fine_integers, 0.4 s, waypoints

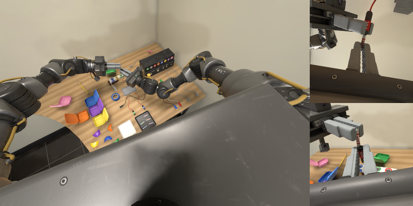R 619 -16 1010, 82 57 0, 57 -82 0, 10. L 627 -5 1048, -17 -96 -20, 98 -18 0, 6. Base. Head -22 64. Camera 108 -23 1532, 40 -16 -90, -38 -93 0
61906,-1648,101026,-18800,-5836,-18709,950,62659,-495,104824,15004,12568,-12226,551,0,0,0,-3849,11187

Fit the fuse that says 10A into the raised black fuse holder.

61896,-1651,101035,-18796,-5837,-18712,30,62635,-767,104679,14971,12547,-12251,561,-4,0,-3,-3844,11177
